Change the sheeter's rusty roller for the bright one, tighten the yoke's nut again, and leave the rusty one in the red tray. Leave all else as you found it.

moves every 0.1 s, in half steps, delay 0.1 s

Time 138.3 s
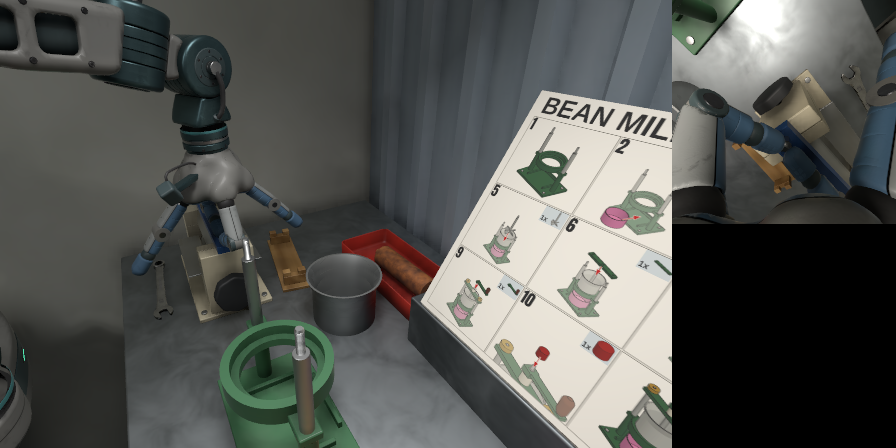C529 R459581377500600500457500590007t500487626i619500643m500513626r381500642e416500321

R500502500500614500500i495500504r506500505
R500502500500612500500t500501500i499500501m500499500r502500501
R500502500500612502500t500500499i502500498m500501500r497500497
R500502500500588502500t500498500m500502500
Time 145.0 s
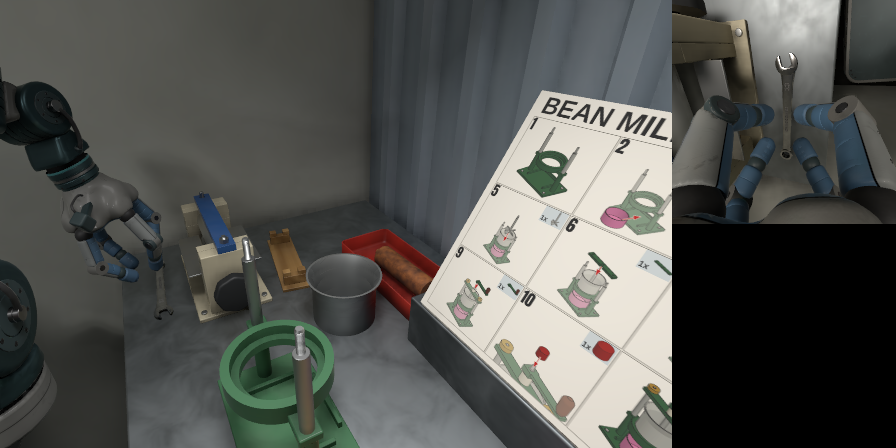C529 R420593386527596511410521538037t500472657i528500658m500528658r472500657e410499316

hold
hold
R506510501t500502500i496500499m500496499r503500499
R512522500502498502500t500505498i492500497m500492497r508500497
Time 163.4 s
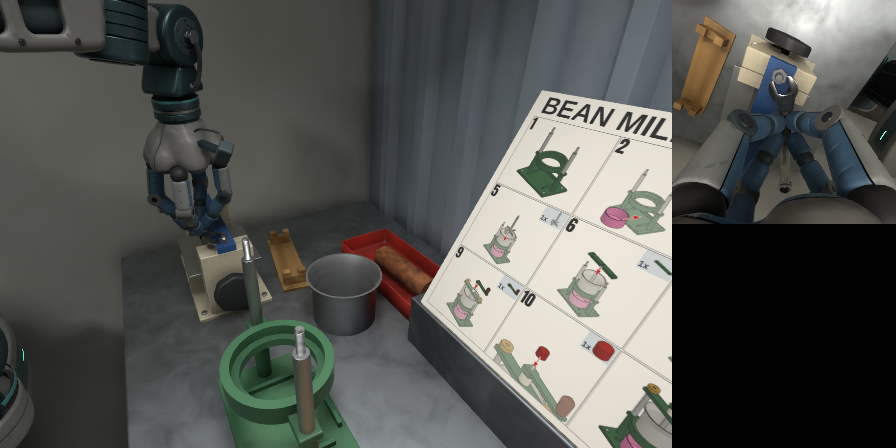C529 R447573386497600504400497491009t500488659i516500659m500517656r486500656e414500321

hold
hold
R500500500500502500500
R498500502
R493500503
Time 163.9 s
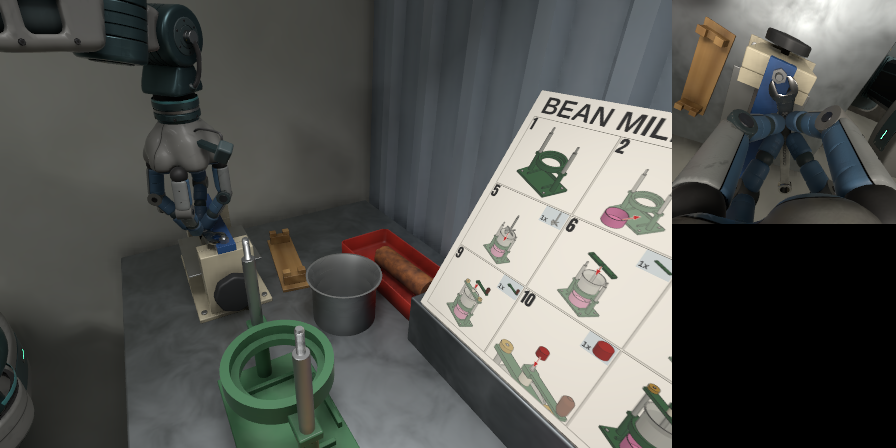C529 R447573386497600504400497492009t500488659i516500659m500517656r486500656e414500321

R491500505
R493500503
hold
hold
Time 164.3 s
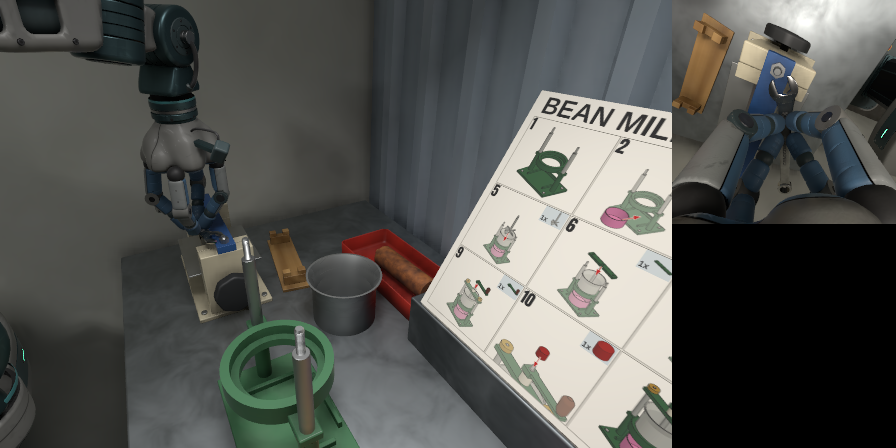C529 R446573386497600503400497492009t500488659i516500659m500517656r486500656e414500321

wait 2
R502498498
R505498497
R507498497
R509500497
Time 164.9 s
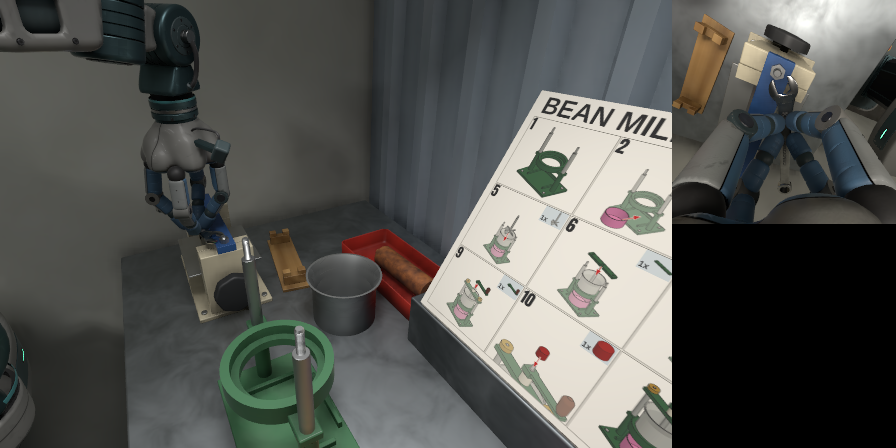C529 R446573386497600503400497492009t500488659i516500659m500517656r486500656e414500321

R509500497
R509500495
R511500496
R513500494
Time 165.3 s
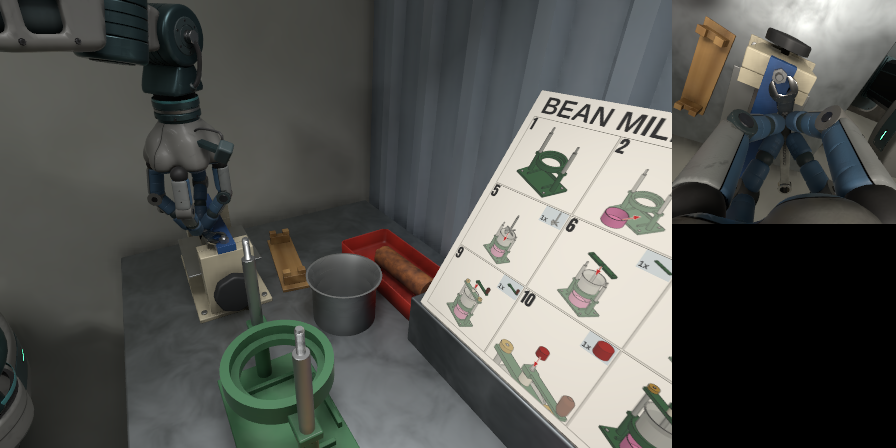C529 R447573386497600503400497491009t500488659i516500659m500517656r486500656e414500321

R515500492
R520500491
R502500498 B500500500
hold
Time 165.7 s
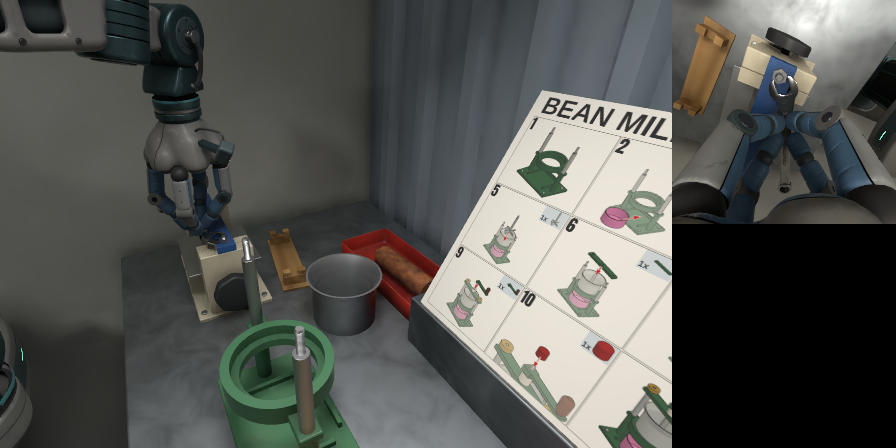C529 R447573386496600504400496491009t500489659i516500659m500517656r486500656e414500321

hold
hold
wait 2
R500500500
R498500502
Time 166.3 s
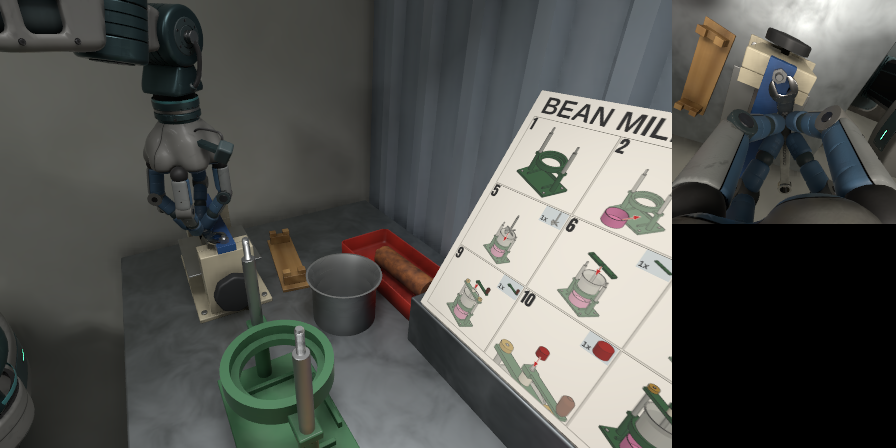C529 R447573386497600504400497492009t500488659i516500659m500517656r486500656e414500321

R493500503
R491498505
R493498503
hold
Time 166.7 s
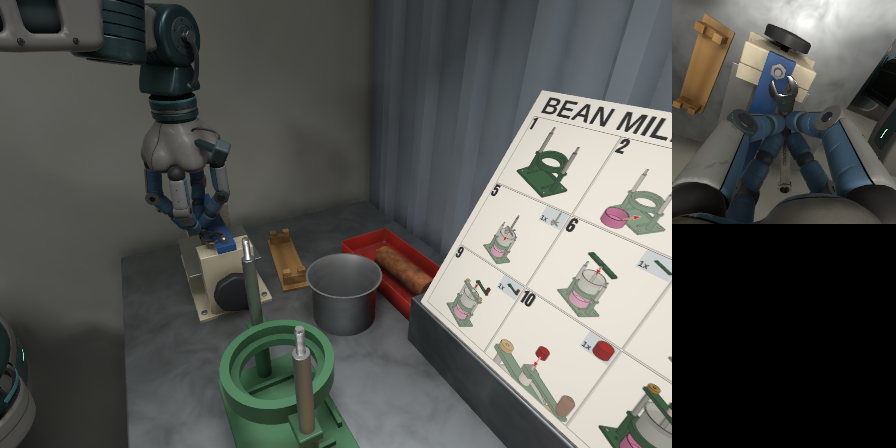C529 R446573386497600503400497492009t500488659i516500659m500517656r486500656e414500321

hold
hold
R496500497500492500500
R493500493500484500500
R492498489500476500500
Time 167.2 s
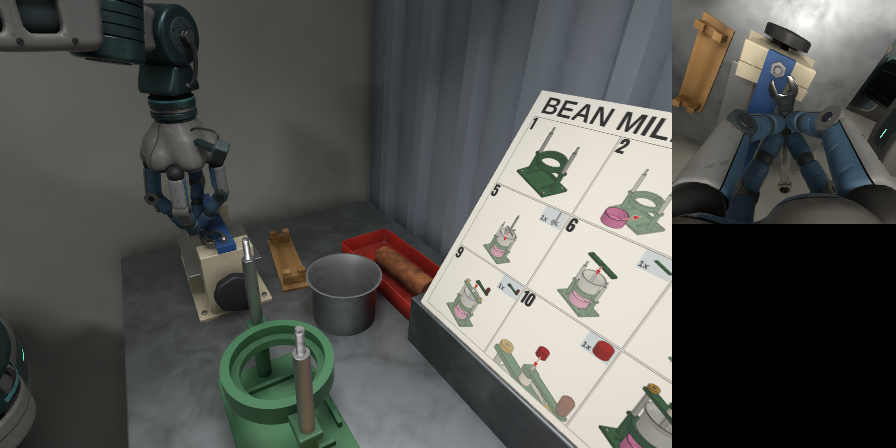C529 R445573386497600503401497490009t500488659i516500659m500517656r486500656e414500321

R490498484500470500500
R491500480500466500500
R493500479500464500500
R495500481500466500500
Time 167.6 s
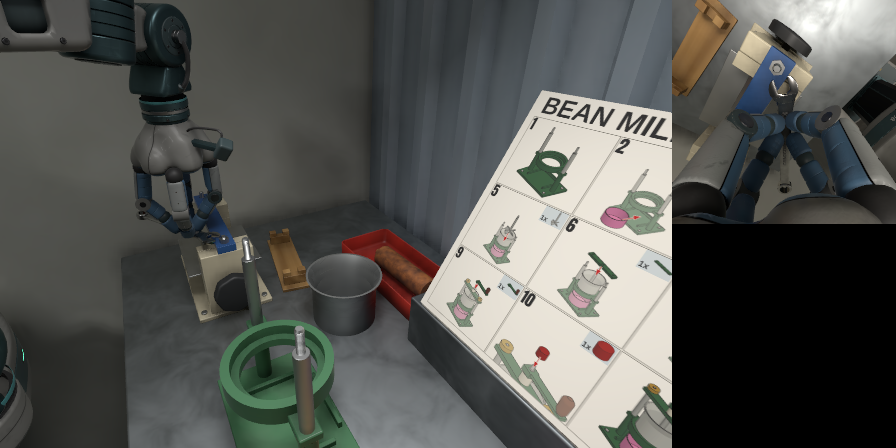C529 R443573383496600503405497469009t500488659i516500659m500517656r486500656e412499318

R496500485500472500500
R498500490500478500500
R499500492500484500500
hold
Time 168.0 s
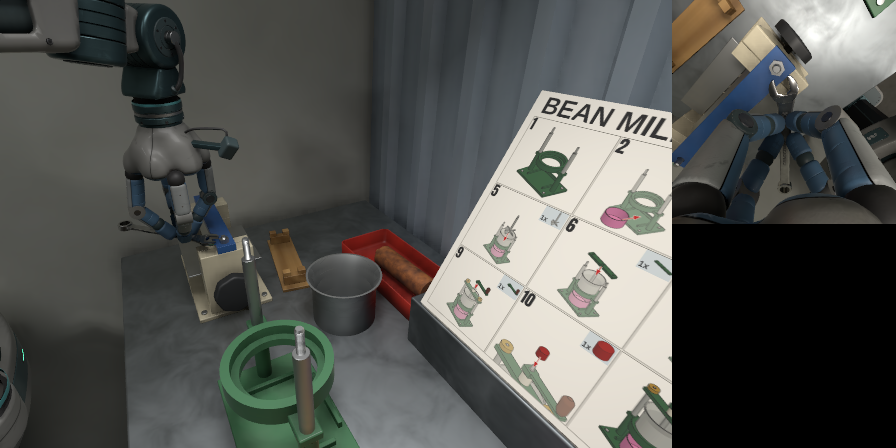C529 R443573380496600502414498449009t500488659i516500659m500517656r486500656e411499316

hold
hold
R502498500
R504498501
R506500501
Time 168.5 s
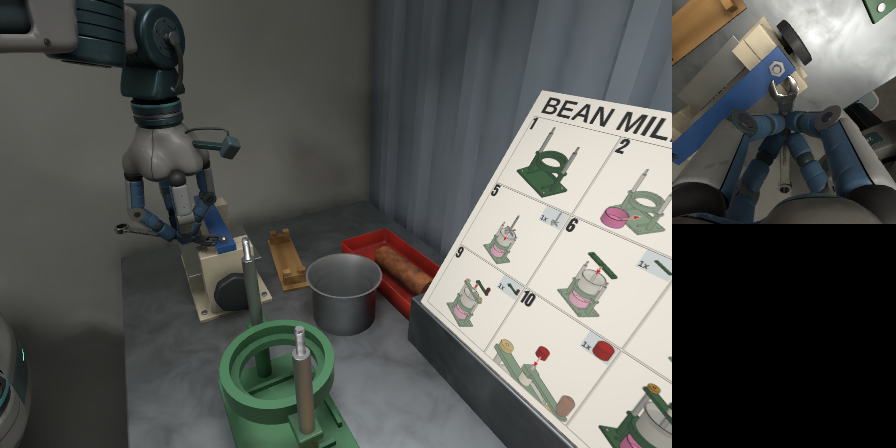C529 R443573379496600502415498447009t500488659i516500659m500517656r486500656e411499315

R508500501
R510500502
R510500500
R510500502
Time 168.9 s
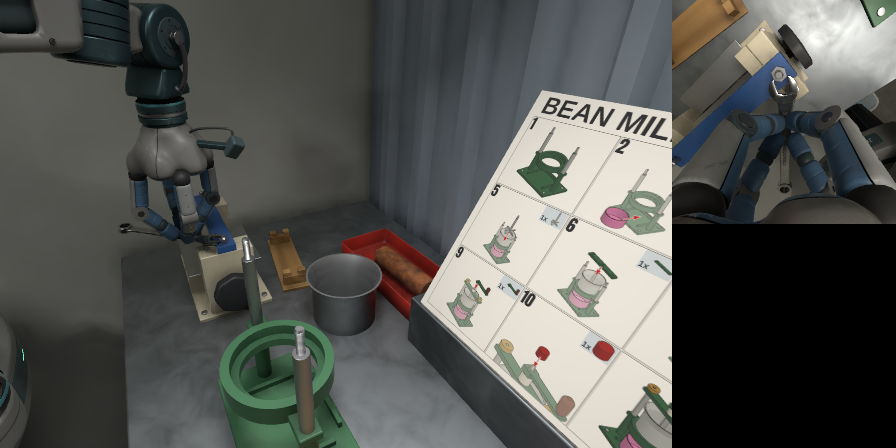C529 R444573379496600502415497447009t500488659i516500659m500517656r486500656e412499316

R512500502
R516500500
R518500501
R504500501500500500500
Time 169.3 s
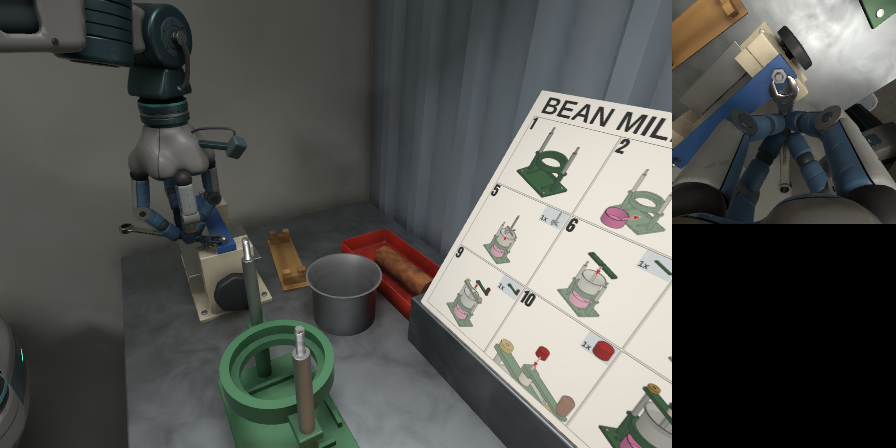C529 R444573379496600501416497447009t500489659i516500659m500517656r486500656e412499317

hold
hold
R504500501
R504500501
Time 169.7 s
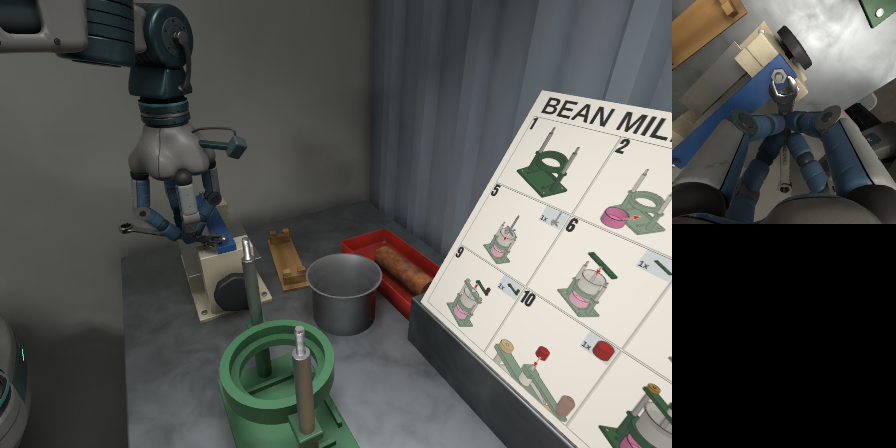C529 R444573379495600501415496447009t500489659i516500659m500517656r486500656e412499317

hold
R504500501502500498500
R502500500
R500500500
R498500502
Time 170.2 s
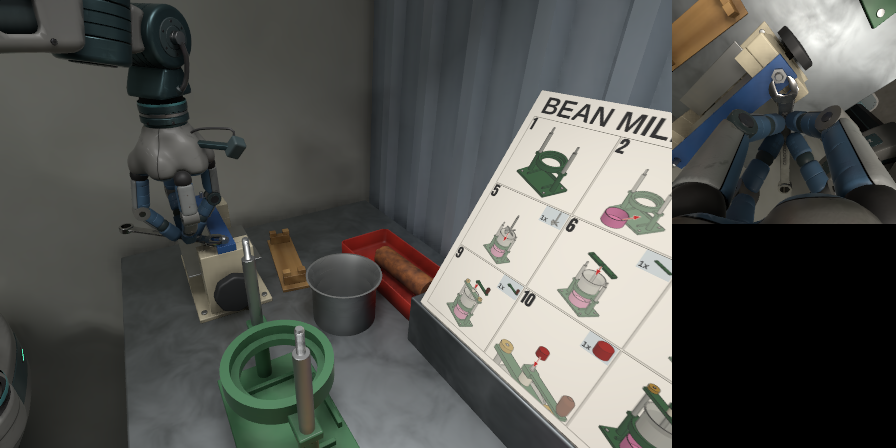C529 R444573379496600502415497447009t500489659i516500659m500517656r486500656e412499316

R496500499
R498500500
hold
R504498501
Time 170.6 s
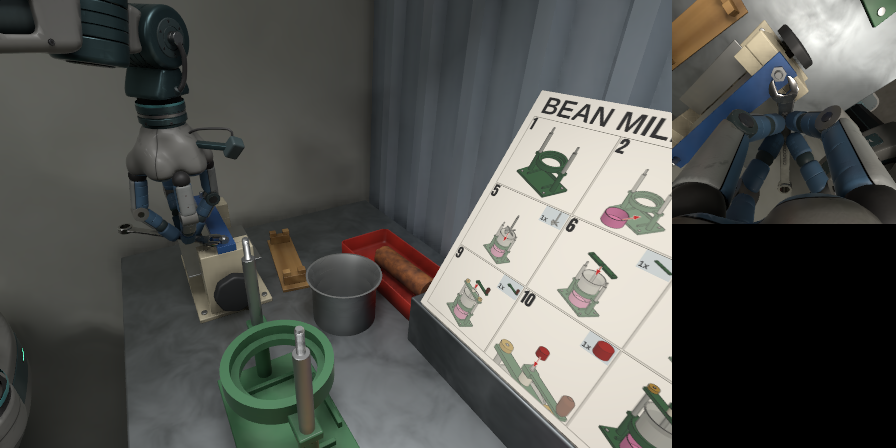C529 R444573379496600502415498447009t500489659i516500659m500517656r486500656e411499316

R504498501
R504500501
R506500501
R508500499
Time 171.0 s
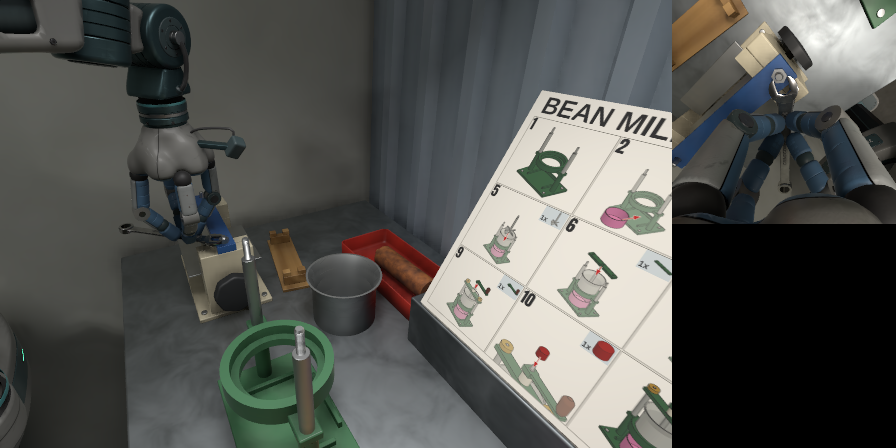C529 R444573379496600502415497447009t500489659i516500659m500517656r486500656e412499316

R510500500
R514500502
R518500503
R504500501500500500500
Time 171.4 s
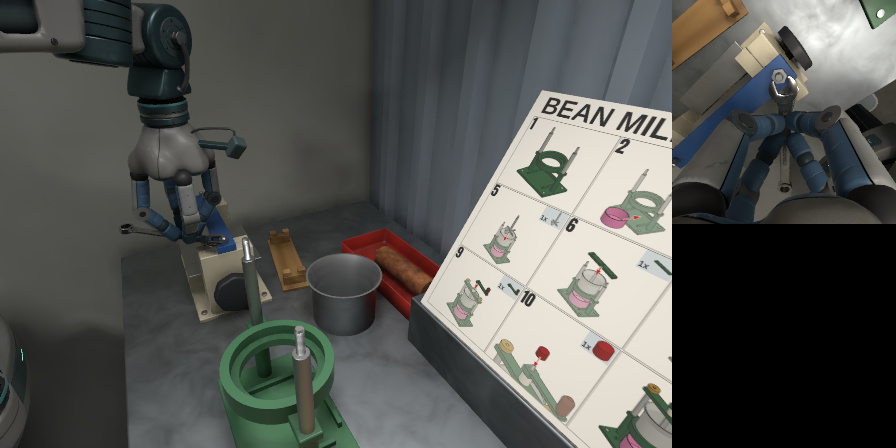C529 R445573379496600501416497446009t500489659i516500659m500517656r486500656e412499317

hold
hold
hold
hold
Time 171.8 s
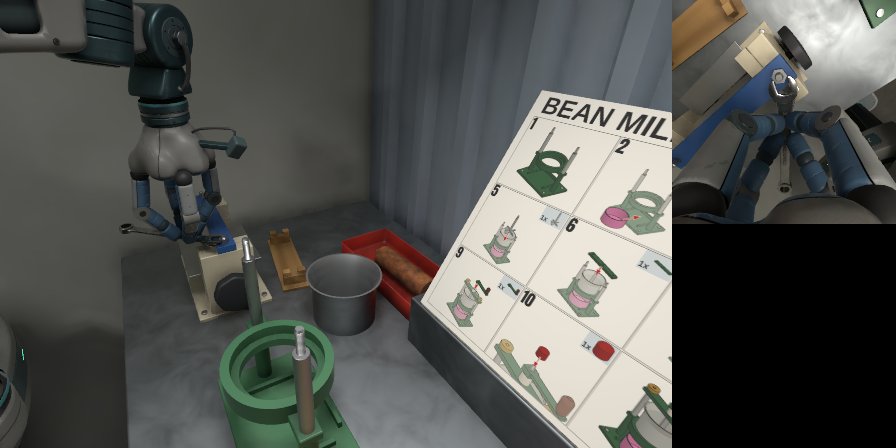C529 R445573379495600501415497447009t500489659i516500659m500517656r486500656e412499317

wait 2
R506500503502506500500
R507500505502512500500
R507500509500522498500
R508500513500530498500
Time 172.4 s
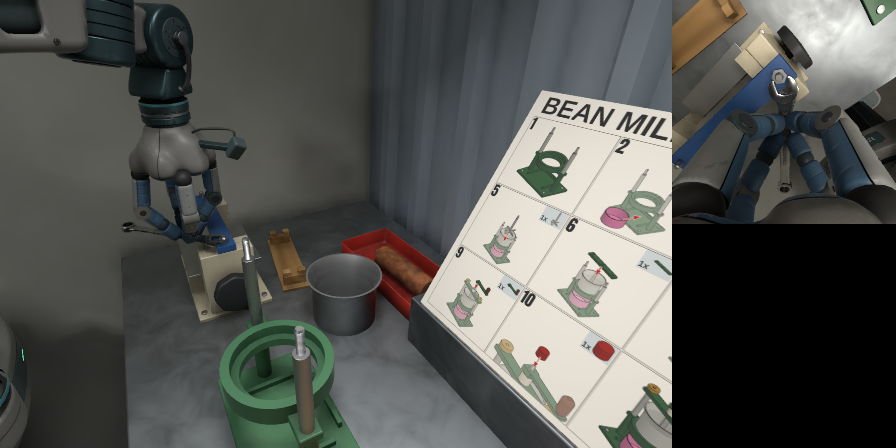C529 R445573380495600502413497450009t500489659i516500659m500517656r486500656e412499317

R511500518500536500500
R513500518500540500500
R515500519500544500500
R516500517502544498500
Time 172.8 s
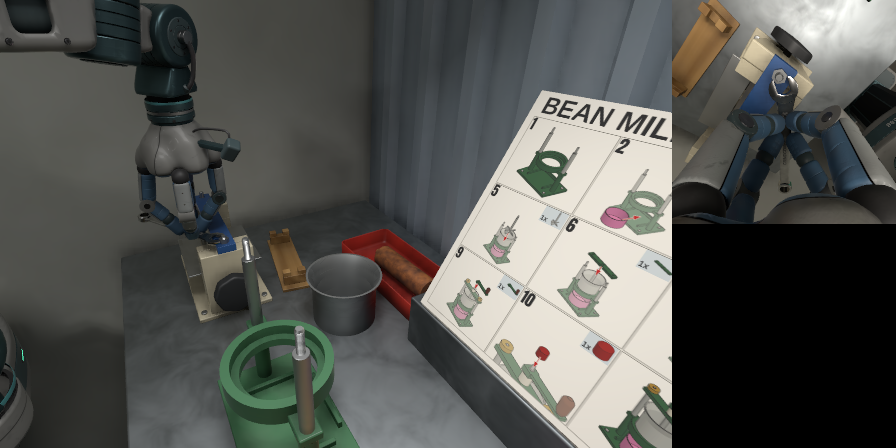C529 R446573383496600502404497473009t500489659i516500659m500517656r486500656e413499320

R518500515502544498500
R518500515500542500500
R520500513500542500500
R521500511500542498500
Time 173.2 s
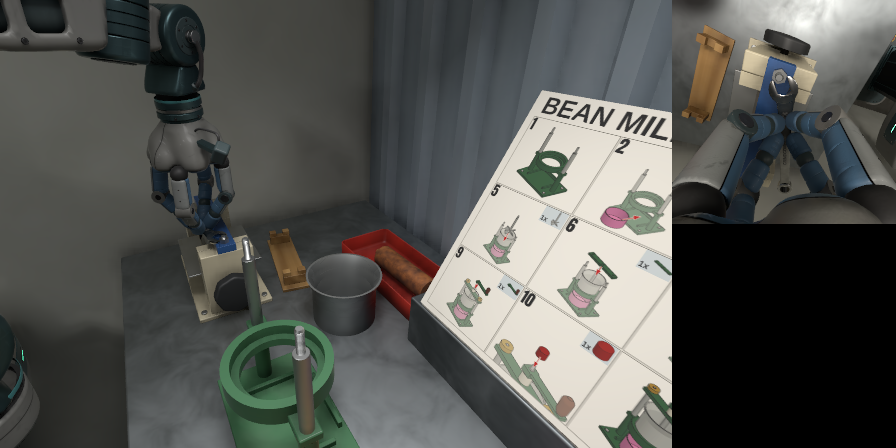C529 R448573387497600504400497504009t500489659i516500659m500517656r486500656e414500323

R521500511500542498500
R523500510500542500500
R523500508500542500500
R523500506500542498500
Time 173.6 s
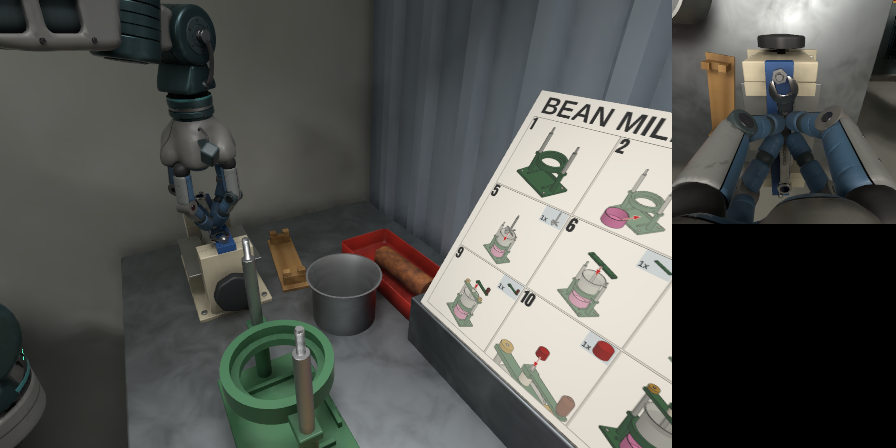C529 R452573390498600504406497535009t500489659i516500659m500517656r486500656e416500326

R524500504500542498500
R524498504500542500500
R522500501500538500500
R520500499500532498500
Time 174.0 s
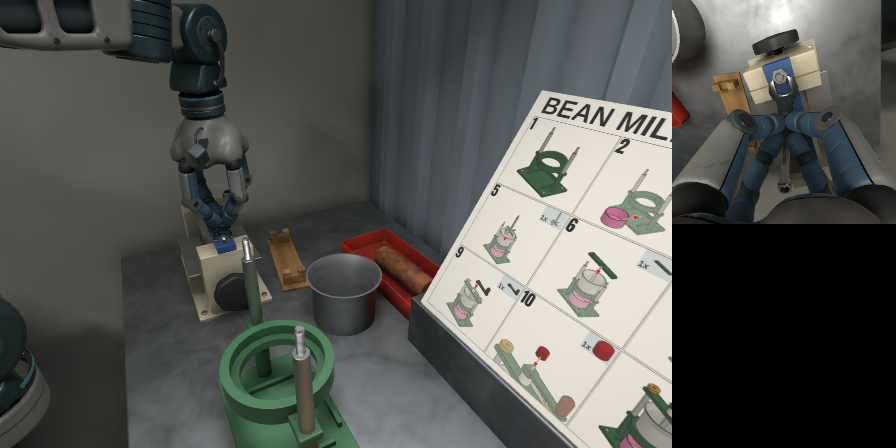C529 R456573391500600504422497562009t500489659i516500659m500517656r486500656e417500328

R514498498500524498500
R512500498500516500500
R509500497500508500500
R504500499
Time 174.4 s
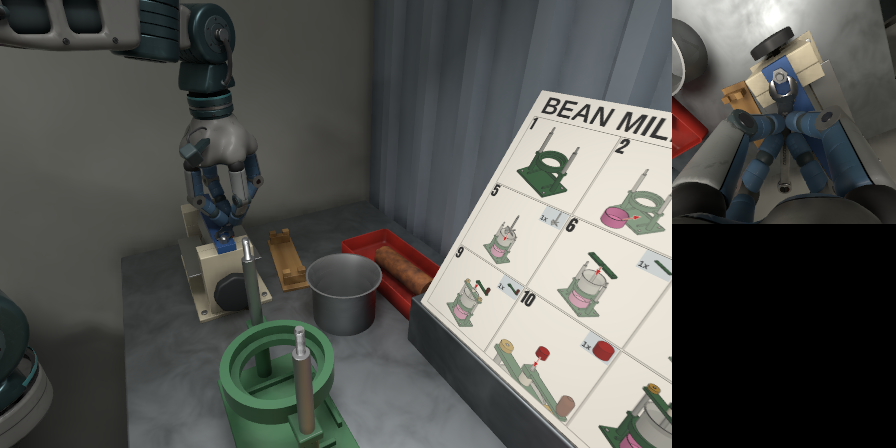C529 R459573392501600504435497576009t500489659i516500659m500517656r486500656e418500330

hold
hold
R500498502
R499498504
R497498508500496498500
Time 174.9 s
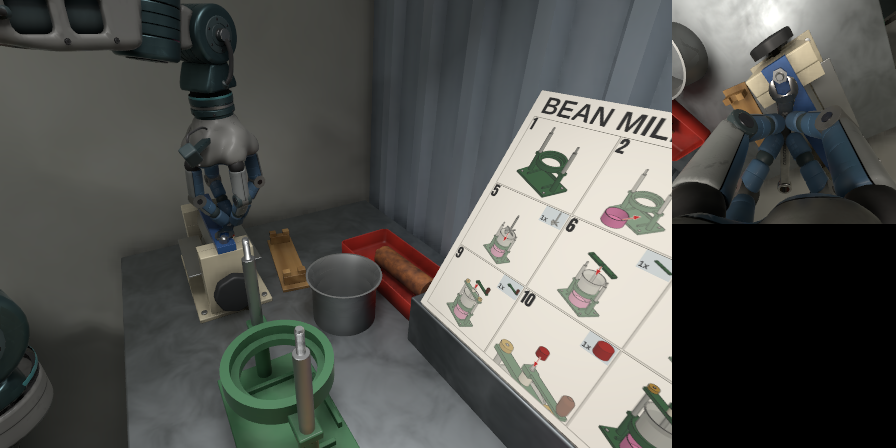C529 R459573392501600504436497577009t500489659i516500659m500517656r486500656e418500330

R495500507500494500500
R491500505500488500500
R490500502500482500500
R486500500500474500500
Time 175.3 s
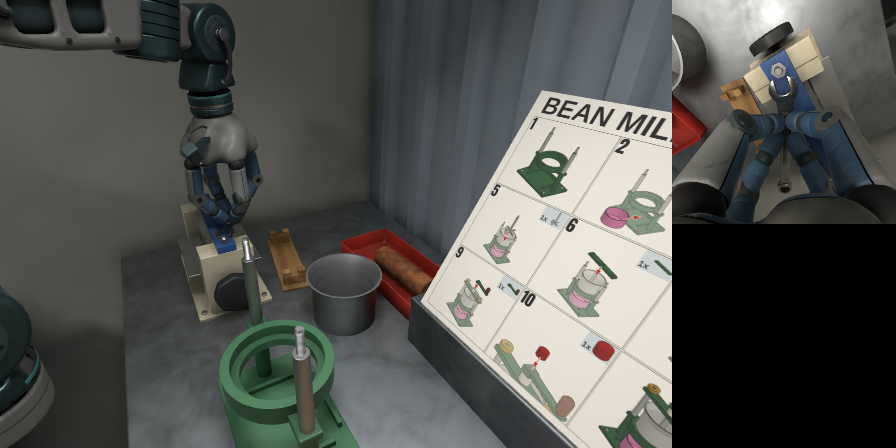C529 R458573393501600504432497574009t500489659i516500659m500517656r486500656e418500330

R482500497500466500500
R479498495500460500500
R477498492500458500500
R477500488500458500500
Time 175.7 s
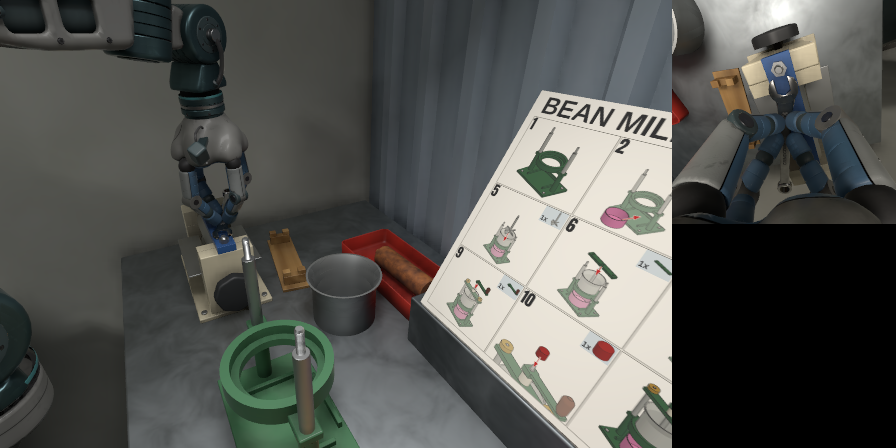C529 R454573393500600504417498556009t500489659i516500659m500517656r486500656e417500329

R479500489500460500500
R483498489500466500500
R487500492500472502500
R491500495500480502500
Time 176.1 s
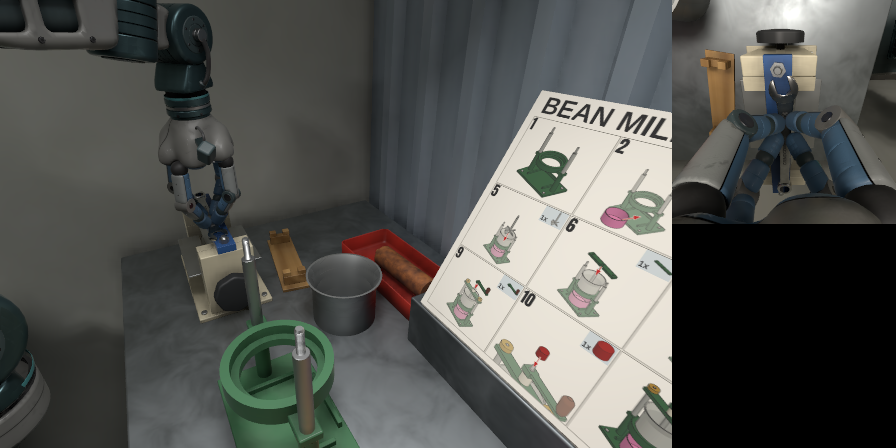C529 R450573391499600504404498530009t500489659i516500659m500517656r486500656e415500326

R497500493500488500500
R499500496500494500500
R501498496
R502498498
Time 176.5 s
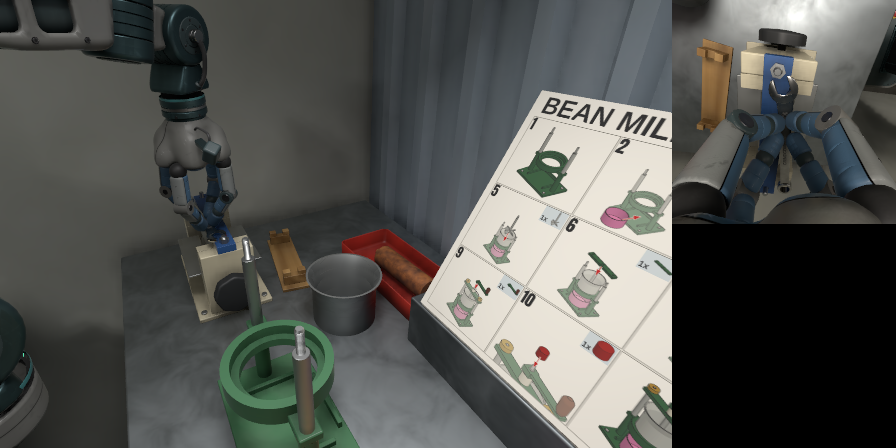C529 R449573389498600504402497519009t500489659i516500659m500517656r486500656e414500325

hold
hold
R500500500
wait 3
R502500498
R505500497
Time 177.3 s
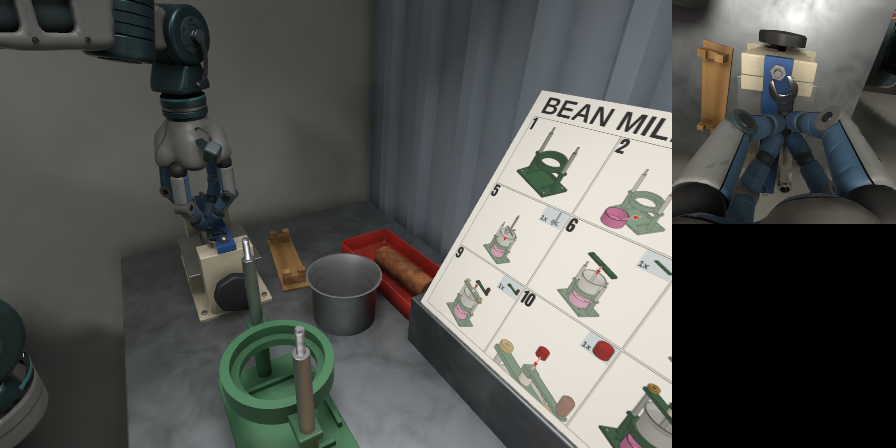C529 R449573389498600504402497519009t500489659i516500659m500517656r486500656e414500325

R505500495
R505500495
R507500495
R507498493
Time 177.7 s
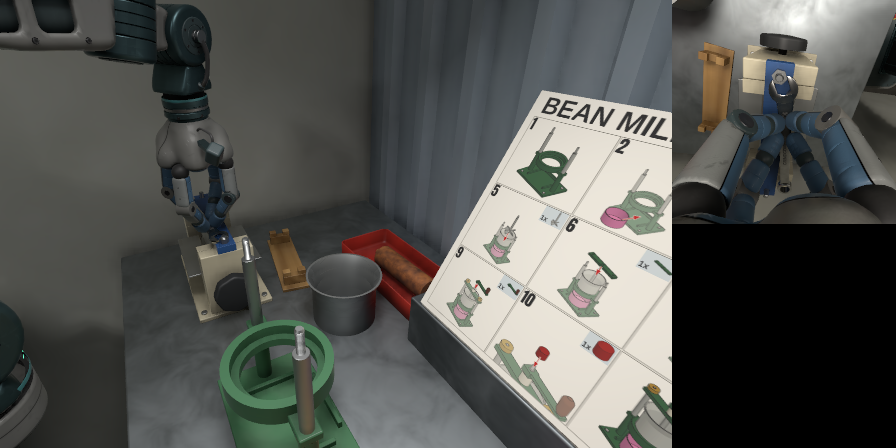C529 R450573388498600504402497519009t500489659i516500659m500517656r486500656e415500324

R507498493
R507500493
R505500495
R505500497
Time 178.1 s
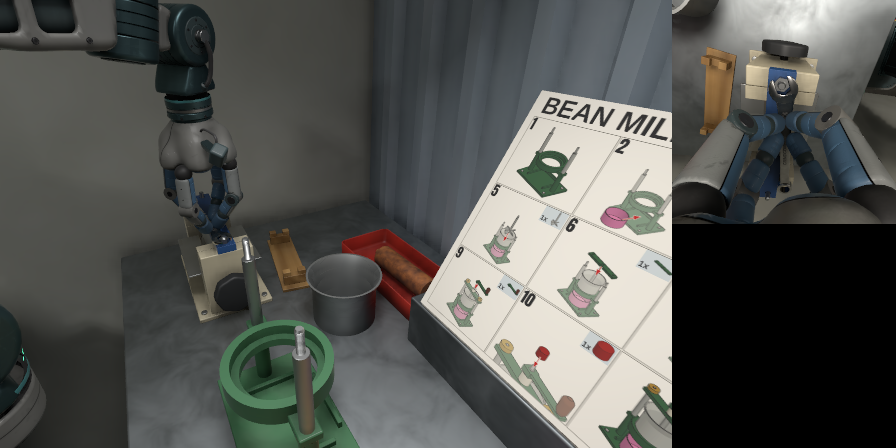C529 R452573387498600504402497519009t500489659i516500659m500517656r486500656e415500324

R503498496
hold
hold
R504500501500508500500
R506500503500516500500
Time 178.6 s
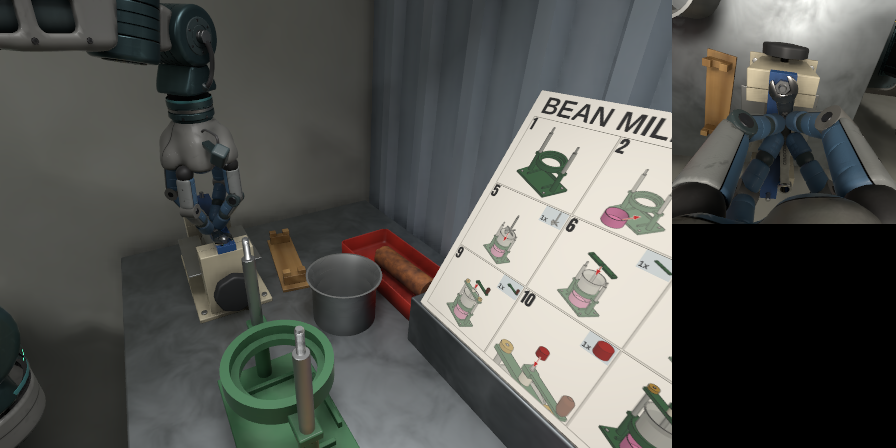C529 R452573387498600504402497519009t500489659i516500659m500517656r486500656e415500324

R510500503500526500500
R514500504500534500500
R517500505500544500500
R519500505500552500500
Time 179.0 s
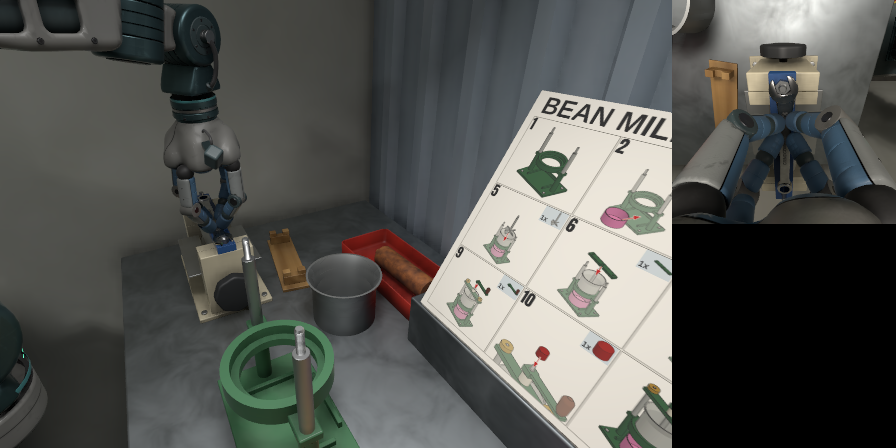C529 R454573388498600504407497536009t500489659i516500659m500517656r486500656e415500325

R522500503500554498500
R522500501500554498500
R522498499500556500500e509504505
R523498497500556500500e512504504
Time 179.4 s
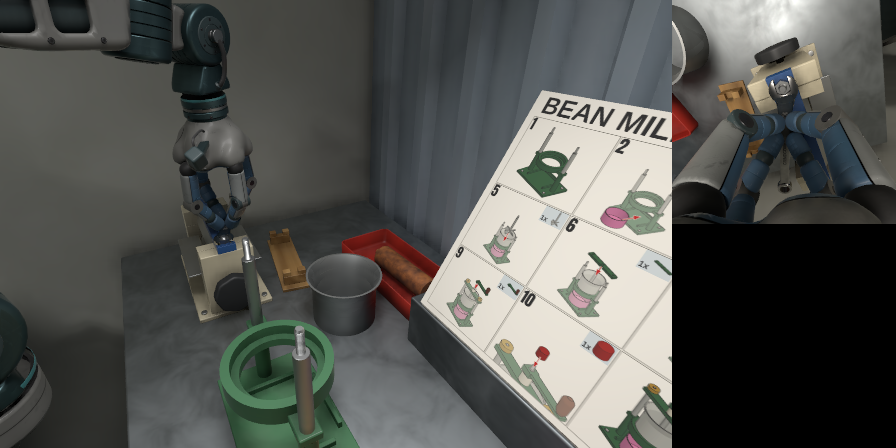C529 R458573389501600505427497568009t500489659i516500659m500517656r486500656e416500327

R523498495500556498500
R521498493500556498500
R522498491498556500500
R520498489498556500500
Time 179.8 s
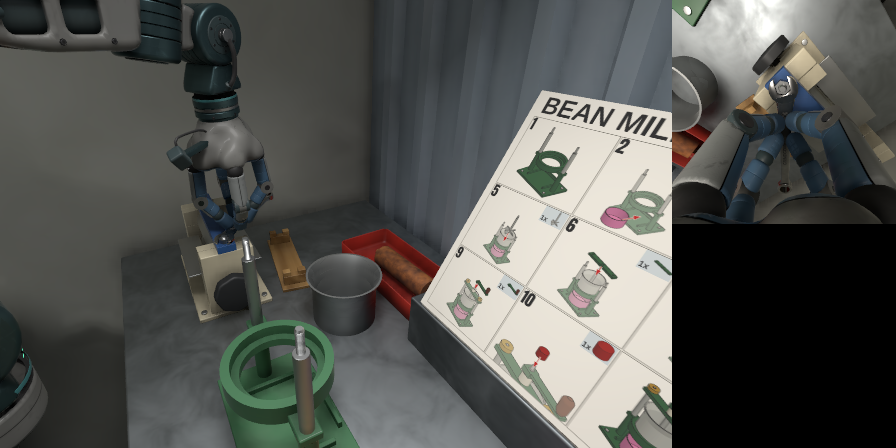C529 R463573388502600504459497591009t500488659i516500659m500517656r486500656e418500328

R518498487500556498500
R516498486500556498500
R517498484498556500500
R515498482498556500500
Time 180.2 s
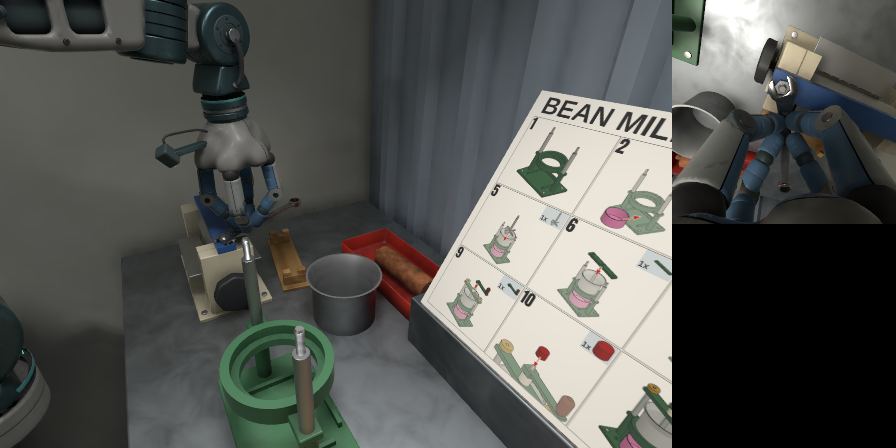C529 R467573386504600504498496600009t500488659i516500659m500517656r486500656e418500328

R513498482498558500500
R511498479500558500500
R509498479498556500500
R507498479498552498500
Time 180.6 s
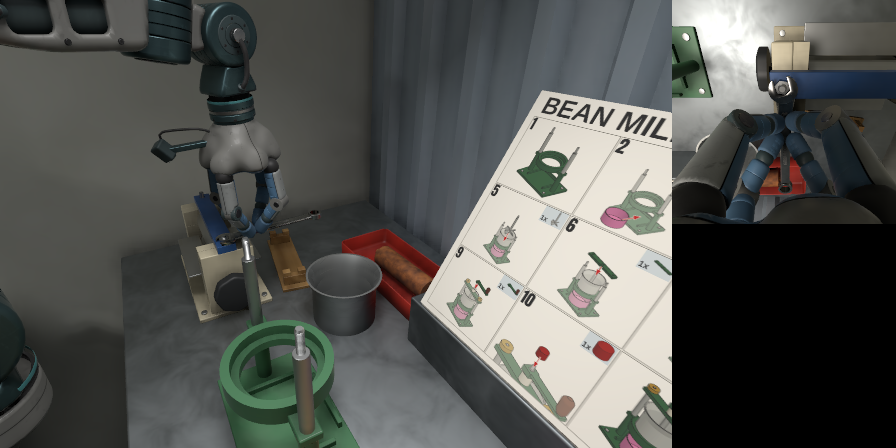C529 R469573382504600502536497593009t500488659i515500659m500517656r487500656e418500328

R505498483498544500500
R502498484500536500500
R502498488498526500500
R501498492498516500500
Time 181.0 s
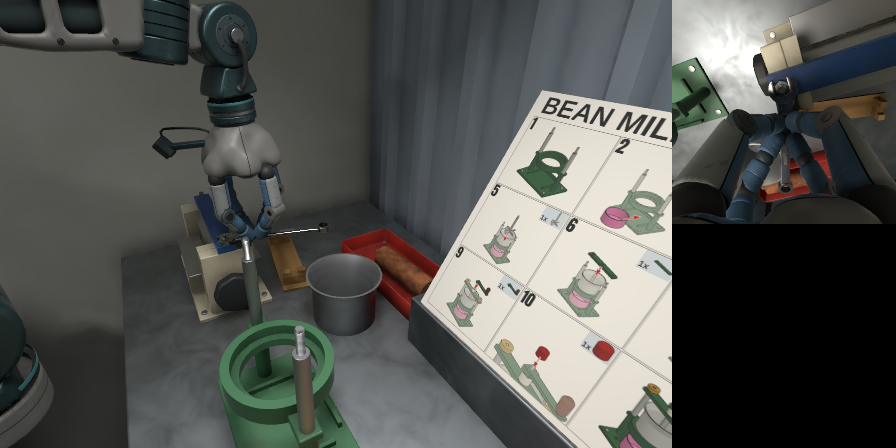C529 R470573379505600501561497579010t500488659i515500658m500517656r487500656e418500327

R501498494498512500500
R501498494500512500500
R501498494500512500500
hold
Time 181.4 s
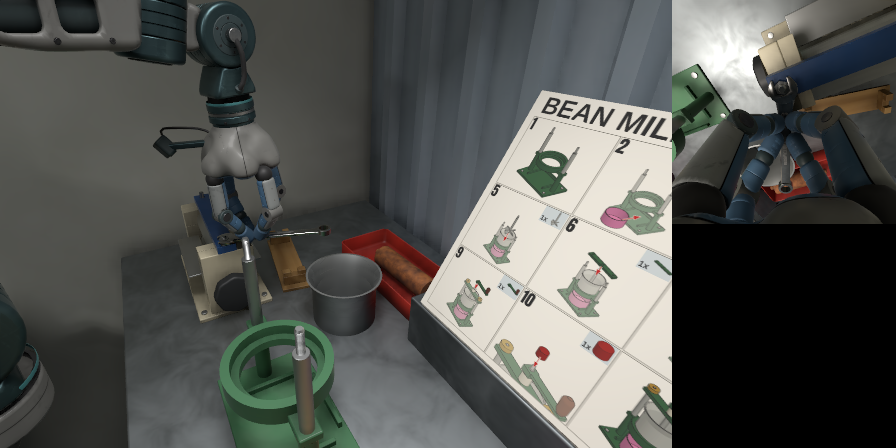C529 R470573378505600500566497575010t500488659i515500658m500517656r487500656e417500327

R501498496498510502500
hold
hold
R501498494500514500500
